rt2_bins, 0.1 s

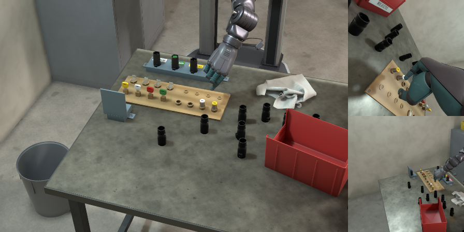R 836 119 74, 1 -38 -93, 100 -1 1, 11, tips 15 26 122, 15 69 123, 6 35 86, -9 31 78, -18 32 70. Base. Camera 2237 465 1192, -71 -25 -66, -31 95 -3

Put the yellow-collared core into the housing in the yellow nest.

0 139 131 123 128 129 128 225 128 128 128 128 128 128 128 128 128 128 128 128 128 128 128 128 128 128
